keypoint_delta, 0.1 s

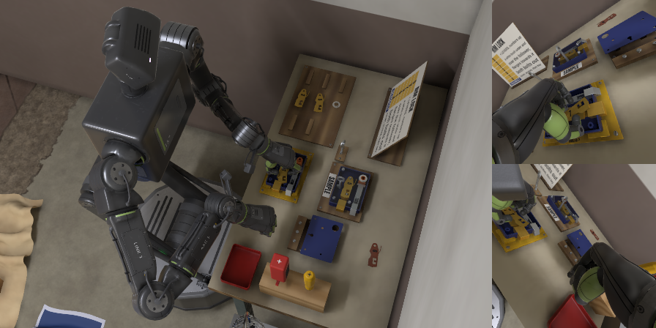R -74 1665 682, -1 100 0, 100 1 8, 0, tips 21 44 80, 18 47 124, 6 44 74, -10 40 66, -22 39 60. L -9 1726 876, 1 100 -6, -100 2 9, 14, tips 17 -26 106, 17 -67 108, 7 -43 74, -10 -41 66, -22 -39 59. Base. Camera 1755, -6 88 47, 100 7 0

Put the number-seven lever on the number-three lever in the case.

R500500500500500500500500500t500500500i500501501m500500500r500500500l500500500 L502503500t500500500i500500500m500500500r500500500l501500499 B500500500
